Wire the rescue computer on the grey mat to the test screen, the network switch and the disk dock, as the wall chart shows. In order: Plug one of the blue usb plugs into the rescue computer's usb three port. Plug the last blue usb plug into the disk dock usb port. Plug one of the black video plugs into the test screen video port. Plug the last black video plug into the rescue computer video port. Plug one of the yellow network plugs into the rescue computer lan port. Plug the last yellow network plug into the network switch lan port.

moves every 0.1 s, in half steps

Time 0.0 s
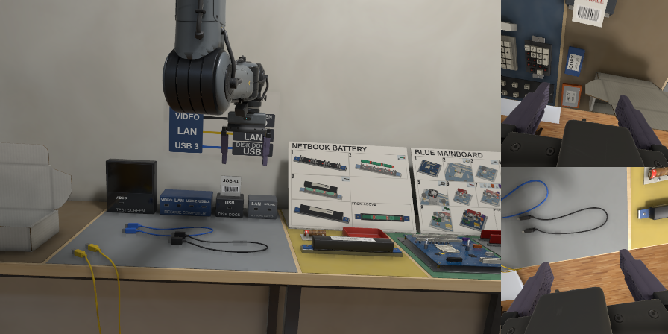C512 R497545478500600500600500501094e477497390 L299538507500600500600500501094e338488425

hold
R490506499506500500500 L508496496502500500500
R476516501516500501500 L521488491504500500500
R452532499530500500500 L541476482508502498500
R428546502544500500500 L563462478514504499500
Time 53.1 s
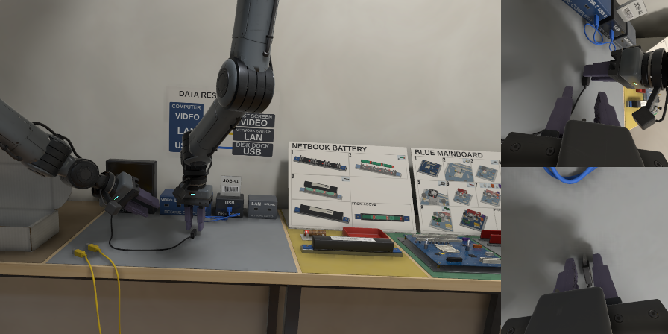C512 R464601500502600510599500483024e495497427 L436580485563554556571431486033e360491400

R500516502500498500500
R500510500500498500476
hold
R500502500
hold
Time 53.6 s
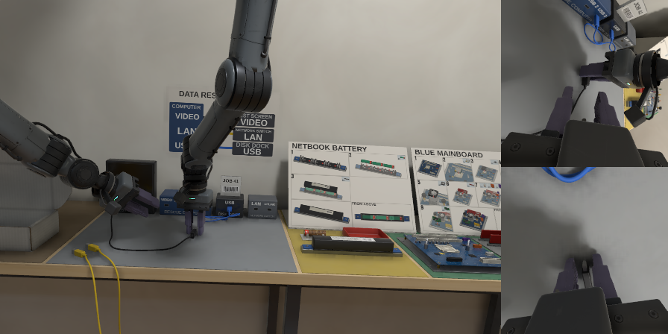C512 R464604501502600510599500484017e494497429 L436581484563554556571431486033e360491400

hold
hold
R500498500
R500490500
R498480498502500502500
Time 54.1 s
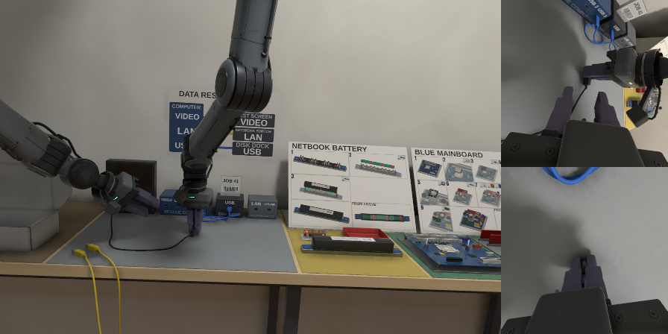C512 R464602501501599510599500484009e494497428 L436580485563554556571431486033e360491400

R488472495503496512500
R478466495507492522500
R464468492512490535500
R453472489515486547500
R449474487517484553500
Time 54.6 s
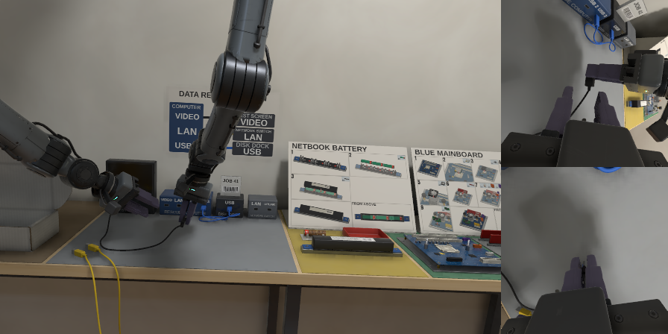C512 R455594499470594518595531495009e492496415 L436581484563554556571431486033e360491400

R449474485517482555500
R449474485517482553500
R451474485515484551500
R463478490512490539500
R476486495509494527500
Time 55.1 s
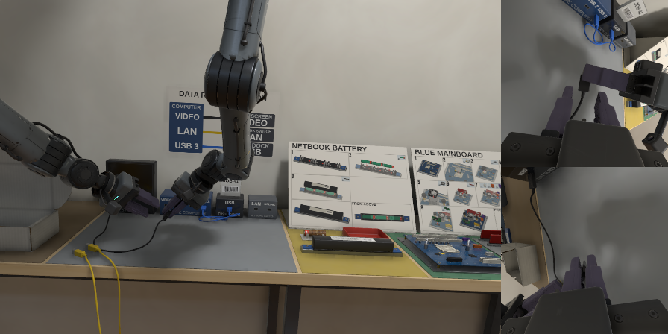C512 R443587495433570524574567513009e490496415 L436580485563554556571431486033e360491400

R488494497503496514500
hold
hold
hold
L506508498
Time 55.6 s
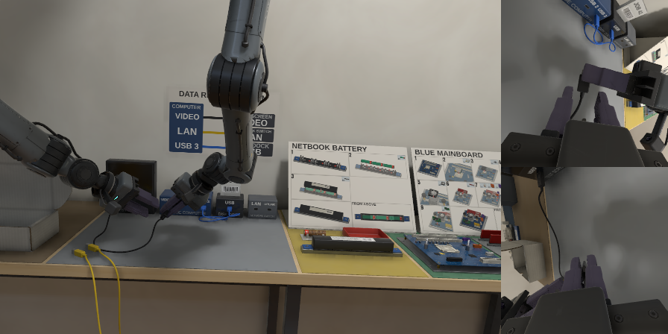C512 R442587495430567524571569514009e491496417 L436581484563554556571431486033e360491400

L514516499
R500500500 L524524501502502498500
L530530506
L529528512500502500500
L525522515
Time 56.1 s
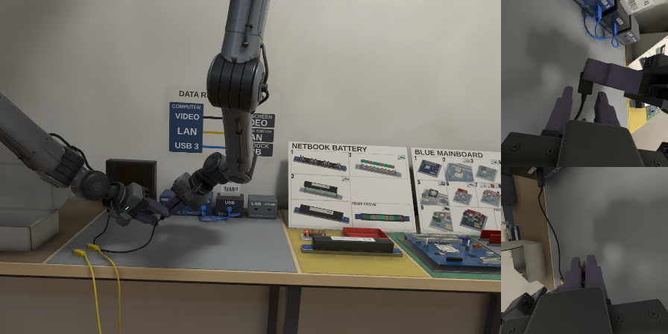C512 R442587495430567524571569514009e491496417 L443588486564553555570431485033e367494406

L515514515
L509508511
L504504504
hold
L500500500500500500467
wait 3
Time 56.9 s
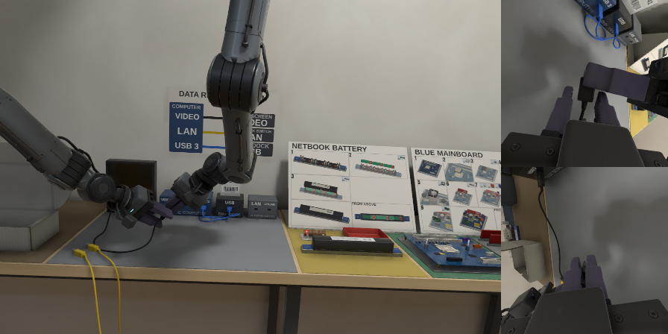C512 R442587495430567524571569514009e491496417 L445589488564553555570431485033e370495409

hold
hold
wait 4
R500500500500500500511
hold
hold
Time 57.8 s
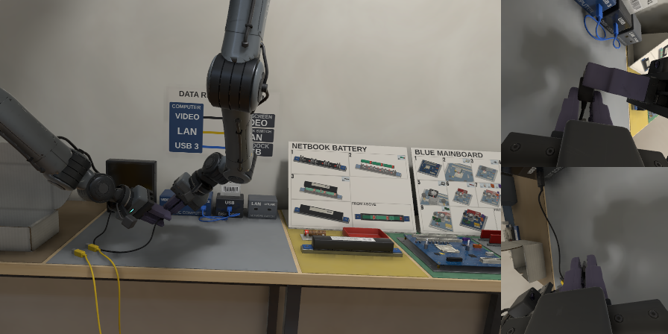C512 R442587495430567524571569514013e491496417 L445589488564553555570431485019e370495409

hold
hold
hold
R504494498
R514488495
R527480485506504500507
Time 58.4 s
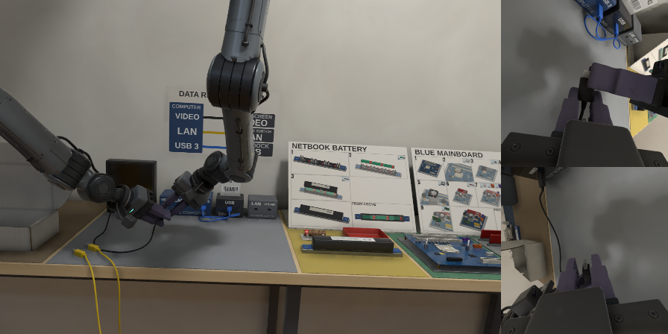C512 R443585495430567524571569514020e491496416 L445589488564553555570431485019e370495409

R538476472512510503500
R537480454518518505500 L498500504500500504500
R533488444528526508500 L495502518497498512500
R527494443528528506500 L490506539495496526500
R520498459522522503500 L483510559490496539500
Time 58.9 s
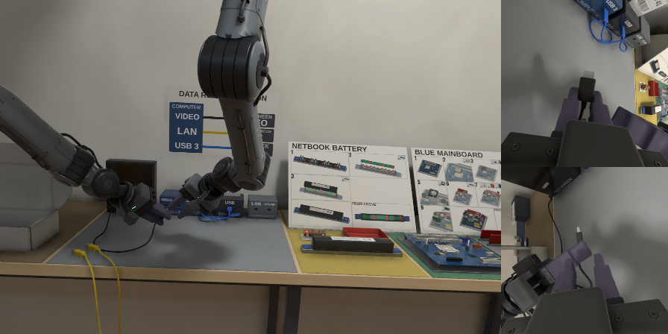C512 R453581482434558548571569514027e489490395 L444590492558560555577438487019e371496410

R511498481514512503500 L478510577487494549500e524508541
R504500494506506502500 L473512587485492555500
L473510587485492555500
L473510583485492555500
L476514573487494549500
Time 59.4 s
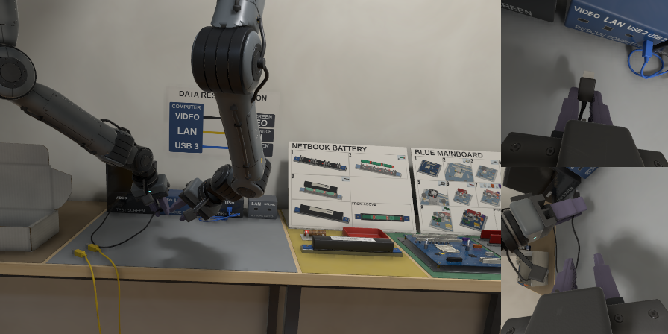C512 R454581480436553555571569514027e488489392 L437593515518586548598481498019e382497427

R500500500 L483518561490496535500
L485520545495496524500
L493518526
L499512510
hold
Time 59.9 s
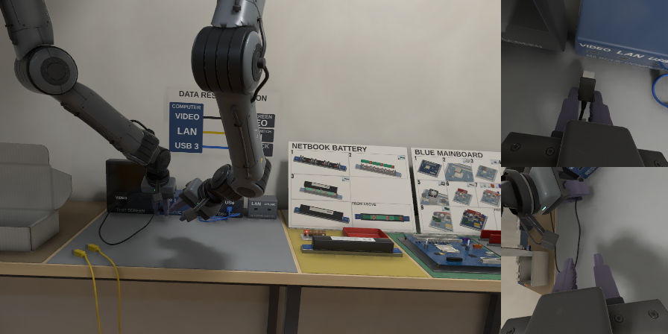C512 R454581480436554555571569514027e488489392 L434598525500590544600500501019e392494443

hold
L500500500
hold
L500502504
L499500512
L501498522
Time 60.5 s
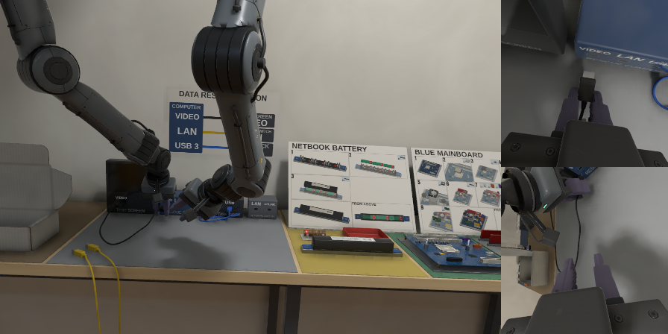C512 R454581480436554555571569514027e488489392 L434598527500590544600500501019e393494444

L500500530
L500500530
L501498526
L499500522
L498498528
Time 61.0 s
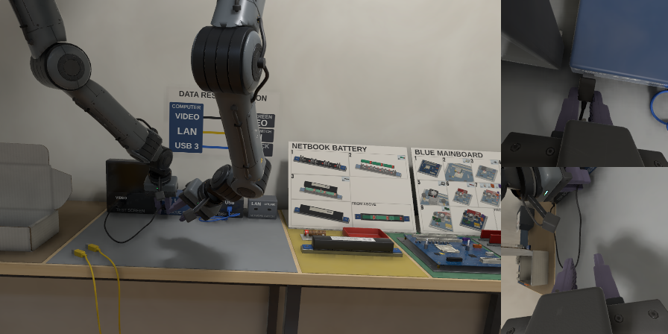C512 R454581479436554555571569514027e488489392 L434598533500590543600500501019e396492451

L498496530
L498496530
L499496524e501490524
L499496526502500500500e501492522
Le505494516
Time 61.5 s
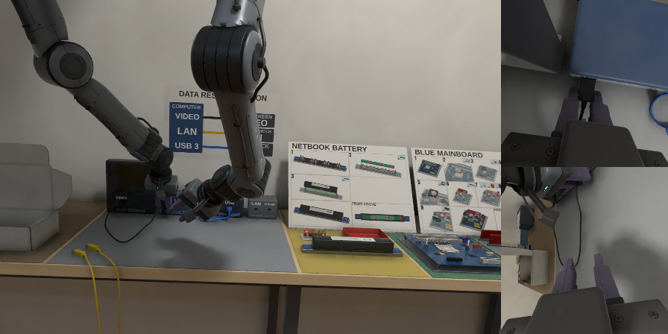C512 R454581479436554555571569514027e488489392 L434598534500591542600500500019e396490454

hold
hold
L499498518
L499498512
L500498504
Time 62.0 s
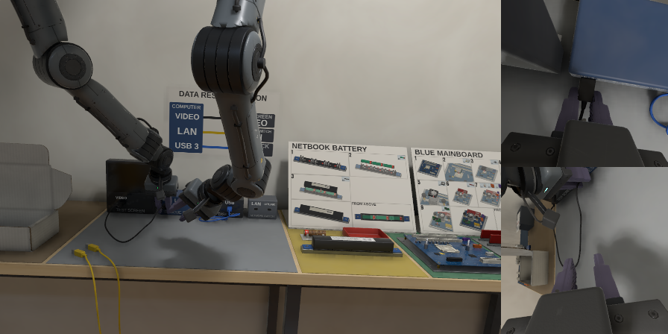C512 R454581479436554555571569514027e488489392 L434598534500590543600500500019e396491453

L500500498
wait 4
L500500496
hold
hold
L500500494500500500511
hold
hold
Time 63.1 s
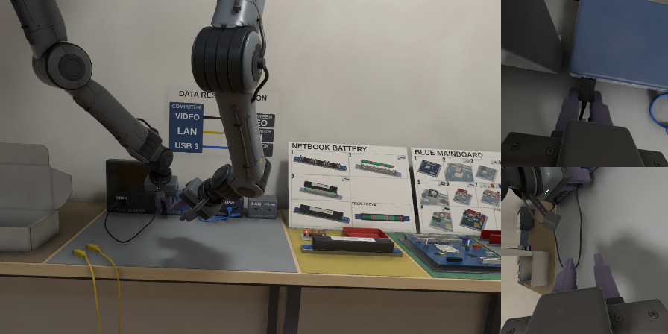C512 R454581480436553555571569514027e488489392 L434598534500590543600500500019e395491452

hold
hold
L498500500
R502500502 L498498502
R509500511 L500490498
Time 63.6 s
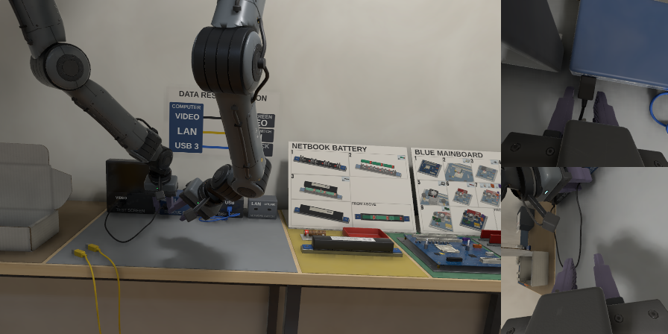C512 R454581480436554555570569514027e488489392 L434598533500590543600500500030e395491452

R517500519 L499478490500498500496
R523500521 L493468476498494500500
R521500519 L484464457496488498500
R513500513 L472472434494478496500
L459484416490468495500
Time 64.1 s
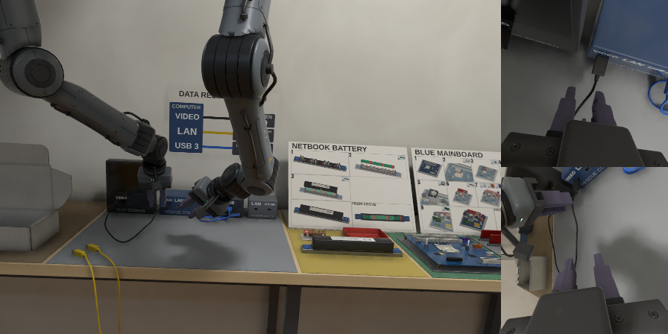C512 R459581485436553555570569515027e491491396 L429590521497592540599498513026e387496438

L449496405488462493500e468508420
L447500401486460493500e470504420
L444502397486458493500e479500419
L446502397486456493500e483494417
L448502395486458493500
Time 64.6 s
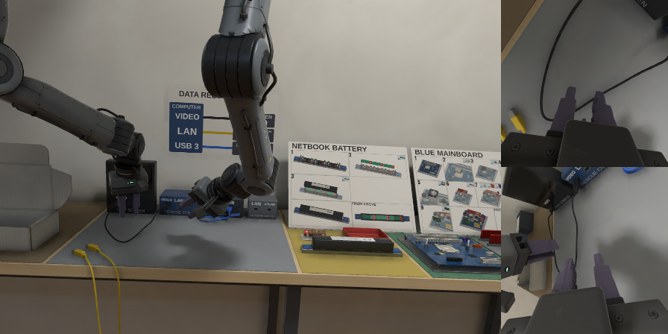C512 R459581485436554555570569514027e491491396 L415589494491596525586495550026e380497415

L448502397486458493500
L448502397486458493500
L449502401488458493500
L451502405488460495500
L457500415488466495500
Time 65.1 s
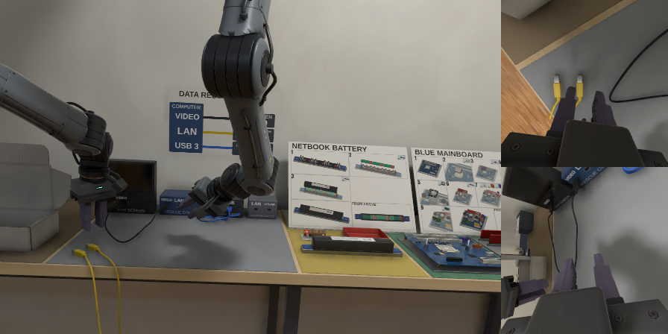C512 R459581485436554555570569514027e491491396 L401590466490599510560498580026e379491392

L469500438490474495500
L480500459494484498500
L491500481498492500500
hold
L500500502500500500500
